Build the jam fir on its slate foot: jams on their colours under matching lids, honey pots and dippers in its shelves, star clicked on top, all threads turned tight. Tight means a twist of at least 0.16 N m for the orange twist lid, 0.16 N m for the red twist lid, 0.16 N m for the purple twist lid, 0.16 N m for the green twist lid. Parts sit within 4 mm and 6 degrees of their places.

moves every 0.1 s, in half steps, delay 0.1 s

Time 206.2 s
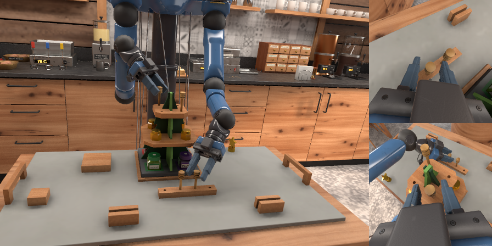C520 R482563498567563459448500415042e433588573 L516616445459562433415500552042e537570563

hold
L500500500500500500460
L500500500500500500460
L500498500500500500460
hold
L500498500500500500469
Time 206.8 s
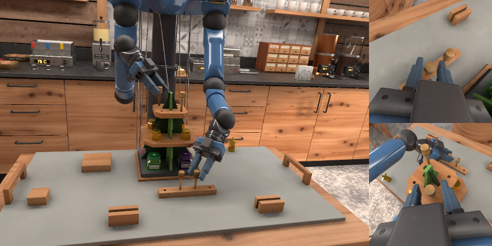C520 R482563498567562459448500415042e433588573 L516617445459562433415500552018e537570563

hold
hold
hold
R490492507 L501486501
R475476518 L501462501
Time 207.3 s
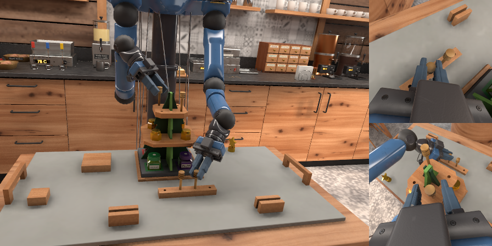C520 R482563499567562459448500415042e433588573 L516615445459562433415500552017e537570563

R462464517 L499440504
R458460507499502499500 L498422511499502499500
R460466476500504497500 L497418530497502497500
R468478434501506496500 L499418554496502496500
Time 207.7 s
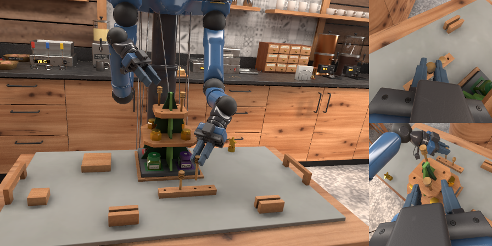C520 R473555499567562458447500415042e431586567 L516600448460562433415502553017e536573567

R486498407501506496500 L499418571493500496500
R507524397500504497500 L500418579491498495500
R525548400501504499500 L498418586493498493500
R538562407 L498416589493498493500
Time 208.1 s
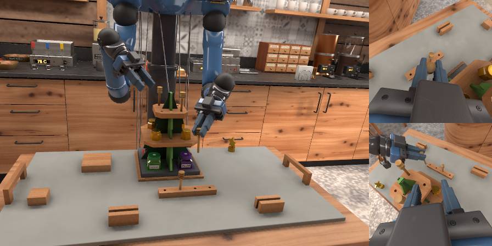C520 R473560478567561457444503417042e431582558 L516582465463560429415509551017e535580579

R545568411503502500500 L497418591491496495500
R548570414506502497500 L493418589491494495500
R551574422506498497500 L484420587493494499500
R556586438504490498500 L473424587495492506500
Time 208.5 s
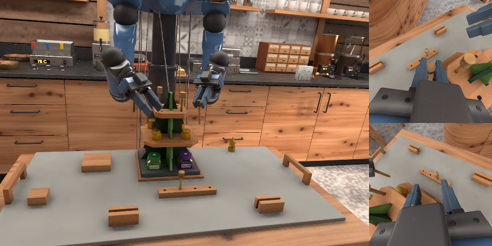C520 R482573461568561459444507417042e434580553 L515566482468557424413515547017e534584587

R554596452501482501500 L456434579499488510500
R548602460497476503500 L435446566510482512500
R540600463493474504500 L428468547516480512500
R534598469490474505500 L436494530519480509500
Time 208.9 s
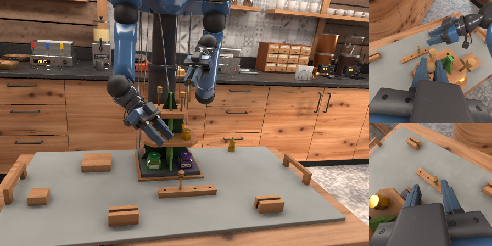C520 R494596449573562471459506409042e438573544 L503552499474558423407505535017e527584589

R529582478490478505500 L455516515516484507500
R521560489493484504500 L479532508
R513536498496490502500 L496530504
R506516503 L503514503500500500500
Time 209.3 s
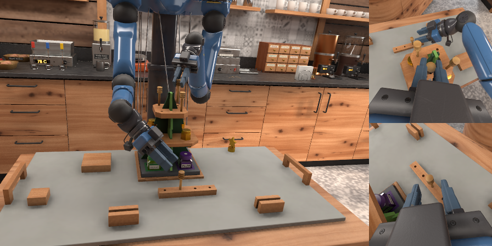C520 R499609446575562478471500404042e440568538 L497557501478563425404500529017e524585591

hold
hold
hold
hold
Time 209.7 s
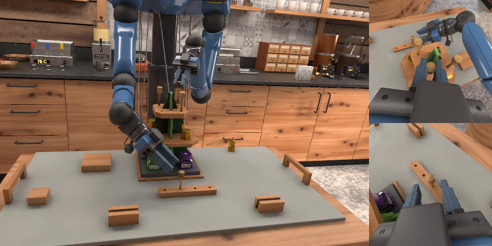C520 R499610446575562478471500404042e440568538 L497558502478563425404500529017e524585591

hold
L499502501
L499508501
L500512500
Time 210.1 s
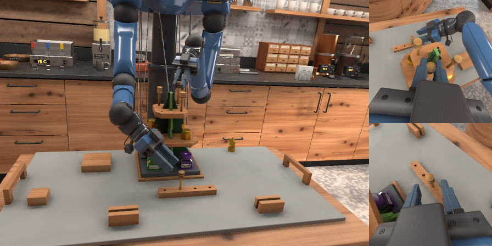C520 R499610446575562478471500404042e440568538 L497559502478563425404500529017e524585592

L500510500
L500510500
L500512500
L500512500
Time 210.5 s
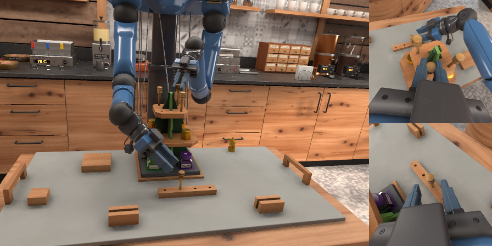C520 R499610446575562478471500404042e440568538 L497561502478563425404500529017e525586593

L500510500
L500508500
hold
hold
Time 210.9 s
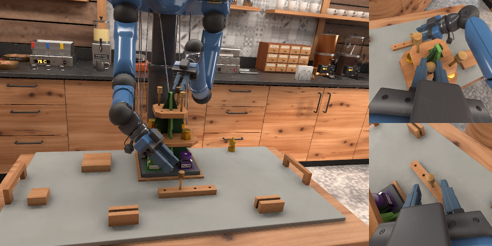C520 R499610446575562478471500404042e440568538 L497563501478563425404500529017e526587595

hold
R515510495 L499500501500500500523
R529520492
R534524491 L501500501
R531524491
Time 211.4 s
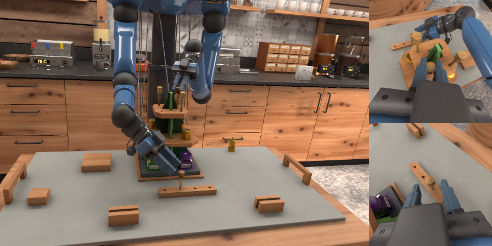C520 R502612445575562478471500404042e441567536 L496563502478563425404500529017e526587596

R524518492
R518512495
R510506498
hold
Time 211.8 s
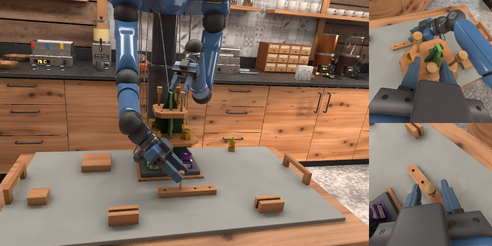C520 R508617443575562478471500404042e445562532 L497563502478563425404500529040e526587596

hold
R499500501500500500460
R499500501500500500460
R500500500500500500460
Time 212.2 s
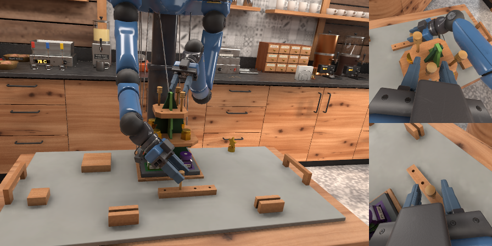C520 R508617443575562478471500404042e445562532 L497563502478563425404500529040e526587596

R500498500500500500464
R500498500
hold
R500496500 L500496503
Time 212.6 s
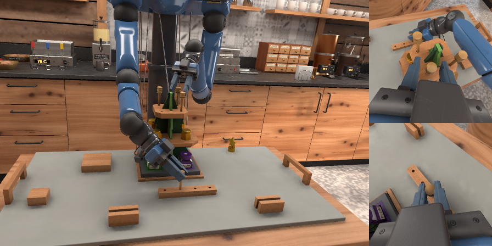C520 R508617443575562478471500404018e445562532 L497563502478563425404500529040e526587596

R500474500 L505484518
R499450501 L512472536500498500500
R500430503499500501500 L518472545500496503500
R497416506497502503500 L527486544499492504500
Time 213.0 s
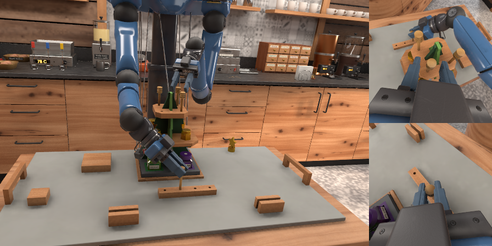C520 R507609443575562477471500404018e444564534 L499559507478562425404500528040e526587597

R491410516493506504500 L544524541499480507500
R482408525489510506500 L561560538500468508500
R476406535487514507500 L572580540502458507500
R473406543487516507500 L578588546503454506500
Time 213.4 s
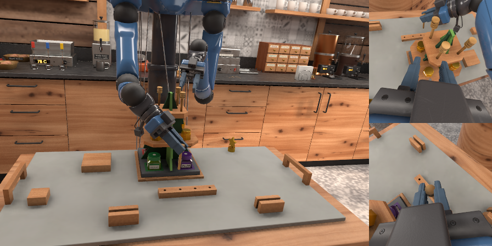C520 R504589447571563469466492406018e443571542 L509567515489562422401495510040e532590616

R470408555490520505500 L579590547503456503500
R466408562493524502500 L579590547500458500500
R464410568494524500500 L579588547497460497500
R461414570497526497500 L579588550497462494500
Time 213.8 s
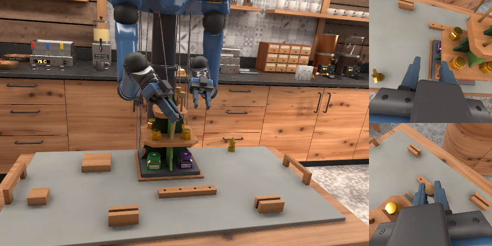C520 R497569459562563453451485414018e442578551 L527587526514562423403493477040e540588641

R460422575504528493500 L578586551496466493500
R460436578511528488500 L577586553495468490500
R467466567517526485500 L572580552495472490500
R476494552517520488500 L567572549495476490500
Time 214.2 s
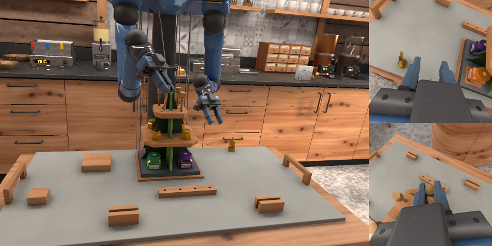C520 R488553476555561443433492426018e441581557 L544606537536558427412497453040e543582658

R487520529510512493500 L551554537496482493500
R495532509 L532536525497488494500
R499524501501500499500 L516518512
hold
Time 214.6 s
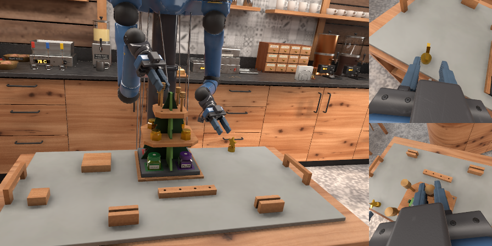C520 R485557481554562443427500431018e439584563 L554617545547554431418500443040e543580663

hold
hold
R501502499
R503506500
R504510501
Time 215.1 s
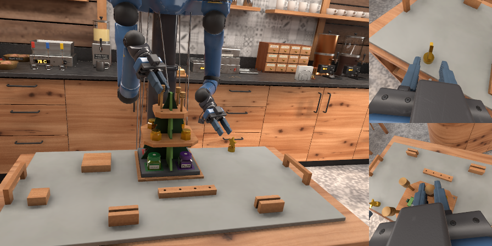C520 R486558481554562443427500431018e439584563 L554617545548554431418500443040e543580663

R501510501
R500510500
R500510500
R500512500
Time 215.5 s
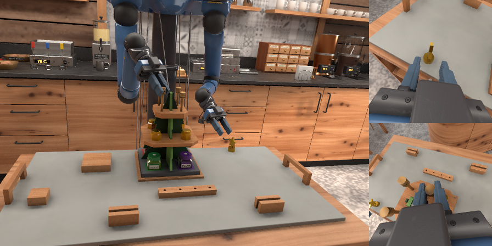C520 R486561481554562443428500431018e439585565 L554617545548554431418500443040e543580663

R500512500
R500510500
R499508501
hold
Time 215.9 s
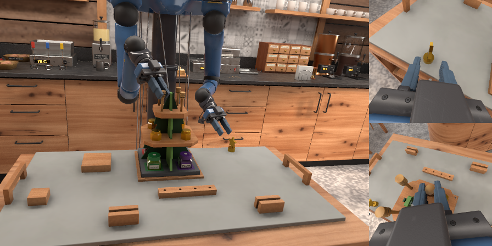C520 R486563481554562443428500431018e438585567 L554617545548554431418500443040e543580663

R500500500
hold
hold
R500500500500500500513 L501502499
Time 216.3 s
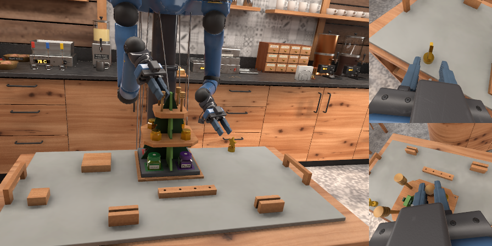C520 R486563481554562443428500431018e438585567 L554617545548554431418500443040e543580663

L510510487
L518518475
L522522468
L522524468
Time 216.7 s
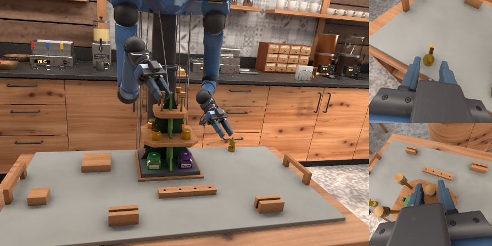C520 R486563481554562443428500431031e438585567 L557620541548554431418500443040e538582660

L520522470
R500498500 L519520474
L515514481
L510510487
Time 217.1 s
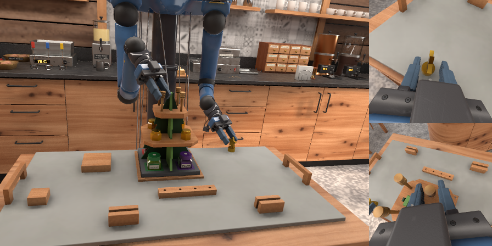C520 R486563481554562443428500431031e438585567 L561625535548554431418500443040e534584654

L504504493
hold
L500500500
hold
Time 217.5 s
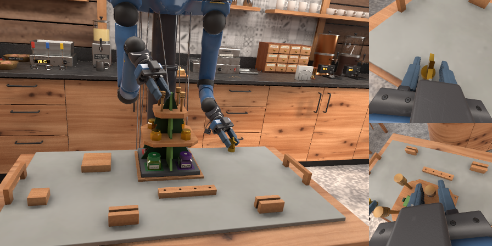C520 R486563481554562443428500431031e438585567 L562625533548554431418500443040e534585653

hold
hold
L500500500500500500460
hold
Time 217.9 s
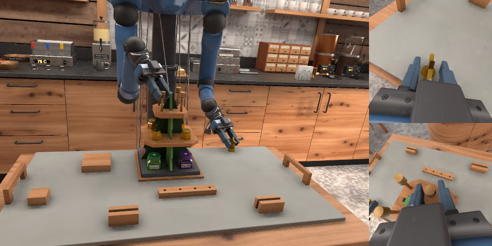C520 R486563481554562443428500431031e438585567 L562625533548554431418500443040e534585653

hold
hold
hold
hold
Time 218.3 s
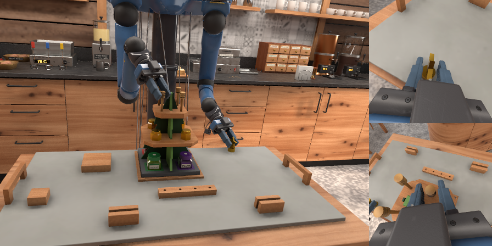C520 R486563481554562443428500431031e438585567 L562626533548554431418500443016e534585653

hold
hold
R499498501 L501496501
R488486513 L499478501
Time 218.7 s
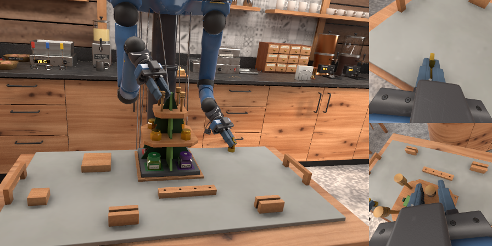C520 R486563481554562443428500431031e438585567 L562625533548554431418500443008e534585653

R477474525 L497454500
R467470524 L488430492496502502500
R459470511499502501500 L477414481493506502500
R448476497497500503500 L457406467487510505500
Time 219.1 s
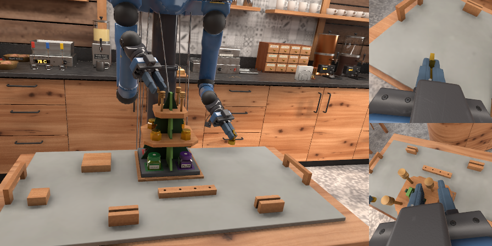C520 R480558485554562443427500431031e437585566 L560614532546553429417498444008e534585654

R436484486 L439406457483516509500
R426488480 L431406451482518510500
R423490477501500499500 L426408453482518510500
R437492482 L425408454482518510500
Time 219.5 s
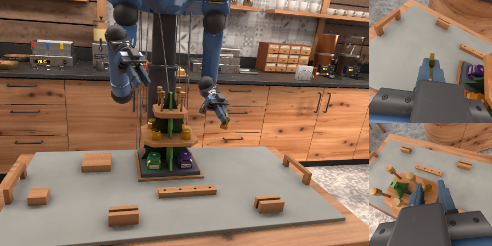C520 R464554482554562443428499431031e430583561 L545591522533546417411485457008e538587646

R454494490501500499500 L425406454481520512500
R477496495 L425406457481520512500
L427408458481518512500
R500500500 L425410457482518510500
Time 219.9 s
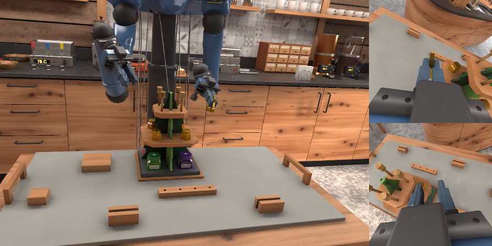C520 R457553480554562443428500431031e427583559 L528570512517535408408472473008e537590632

R500500500 L425410457483518506500
L428404460486518500500
L434406460490516493500
L438428455502512486500
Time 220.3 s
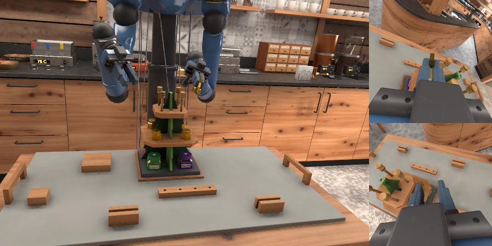C520 R457553480554562443428500431031e427583559 L513550503504526403406470488008e531590613

L439456451515504478500
L438480452526498475500
L438498461533492476500
L441510475535490481500
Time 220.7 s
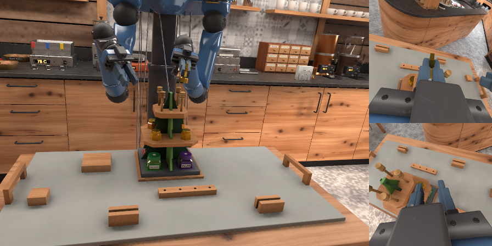C520 R457553480554562443428500431031e428583559 L499544492511541409402489483008e516583589

L447518489532488483500
L466526498521492489500
L487532502
L500524503503500500500
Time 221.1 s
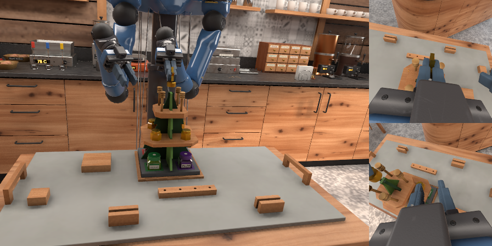C520 R457553480554562443428500431031e427583559 L491550491520554418403500477008e509578583

hold
hold
hold
L499500499
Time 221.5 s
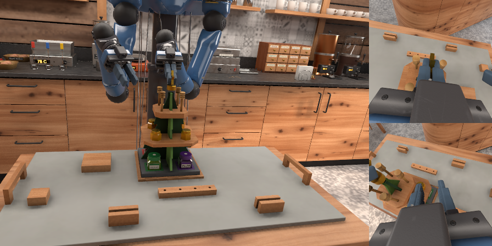C520 R457553480554562443428500431031e428583559 L491551491520554418403500477008e509579584

hold
L501502501
L501506501
L501508499
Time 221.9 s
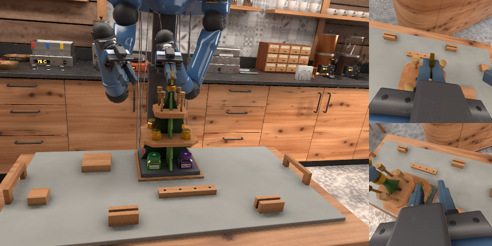C520 R457553480554562443428500431031e427583559 L492552491520554418403500477008e509579584

L500510497
L500512500
L499512501
L499510501
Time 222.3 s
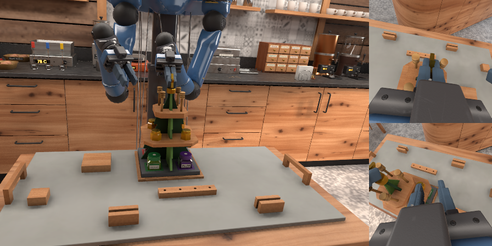C520 R457553480554562443428500431031e427583559 L491554491520554418403500477008e510580585

L500510500
L500510500
L500510500
L500510500
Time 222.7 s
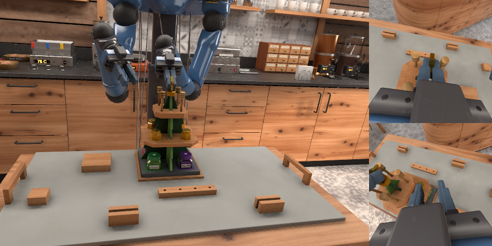C520 R457553480554562443428500431031e427583559 L491557491520554418403500477008e511581587

L500512500
L500516500
L500518500
L500518500
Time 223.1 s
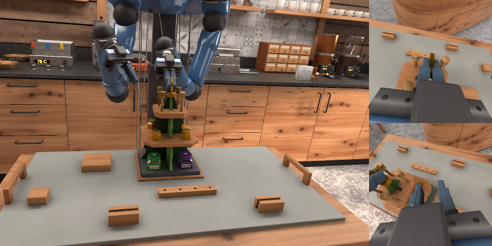C520 R457553480554562443428500431031e428583559 L491557491520553417403500477008e512581588

hold
L500514497
L501508499
L501504499
L500502500
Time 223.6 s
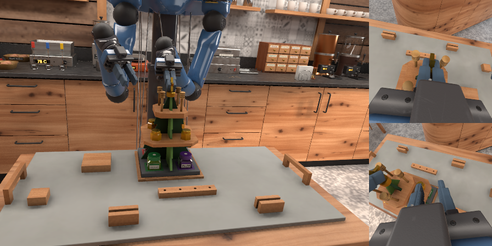C520 R457553480554562443428500431031e427583559 L492557491520553418403500477008e512581587

hold
hold
L500502500503500500518
hold
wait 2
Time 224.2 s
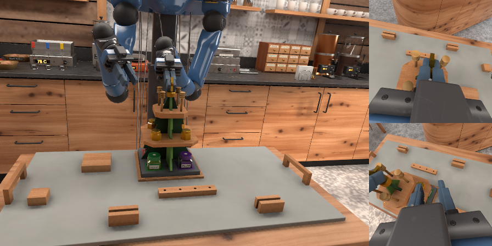C520 R457553480554562443428500431031e427583559 L491557491520553418403500477020e512581587

L500498500501500501500
hold
L500494506
L495484523
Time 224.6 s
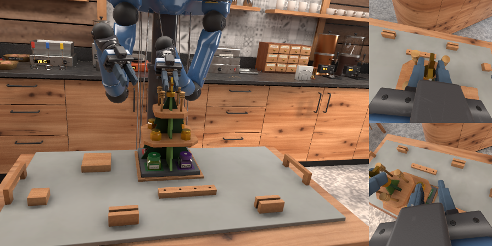C520 R457553480554562443428500431031e427583559 L491557491520554418403500477026e511581587

L488472541
L489466553
L494466553500502503500
L518480542500506508500
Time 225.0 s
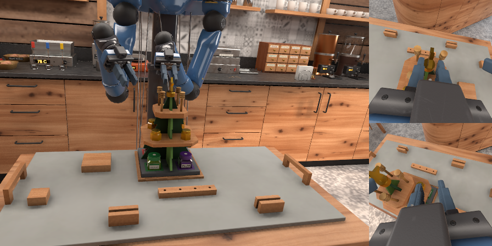C520 R457553480554562443428500431031e427583559 L490551500519554418403500477026e509581589

L543496530503512514500
L563502524503514517500
L570504522503514520500
L574506520506512517500
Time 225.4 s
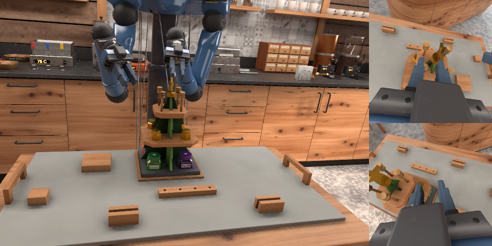C520 R457553480554562443428500431031e427583559 L497550506508557418402491484026e516584591

L574506518510510512500
L577510509516506507500
L583512499517500502500
L599512491514496497500
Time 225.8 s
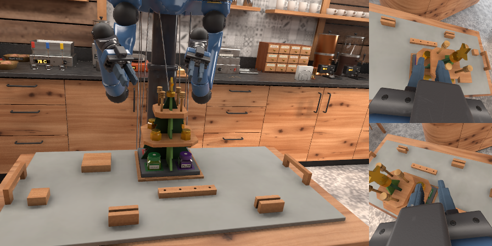C520 R457553480554562443428500431031e427583559 L516552510495564423402482491026e528585590

L614512487510492493500
L623512481504488490500
L624510477500484486500
L622508472497484483500
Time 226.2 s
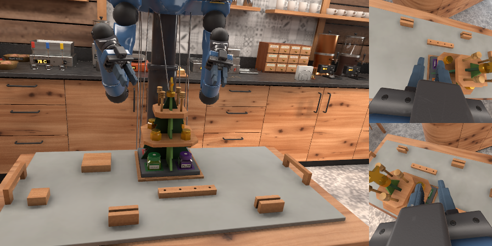C520 R457553480554562443428500431031e427583559 L538554507502568427402487485026e535584588

L621508471495484482500
L614508473494486483500
L603506476495488485500
L577504482495492487500
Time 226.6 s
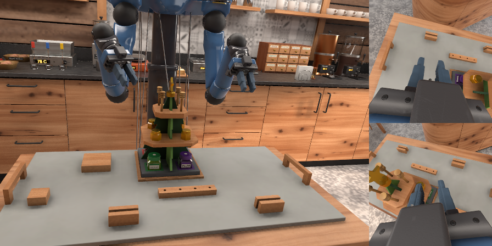C520 R457553480554562443428500431031e427583559 L567556500520565426404499473026e544584588

L549502489497494492500
L523502497
L504500498500498497500
hold
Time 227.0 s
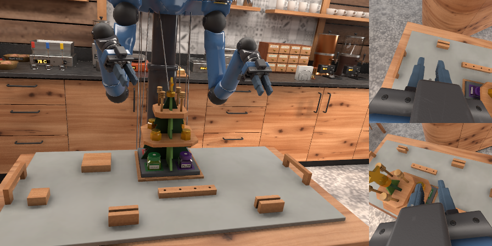C520 R457553480554562443428500431031e428583559 L577557498525563426405503470026e546583588

hold
hold
hold
hold
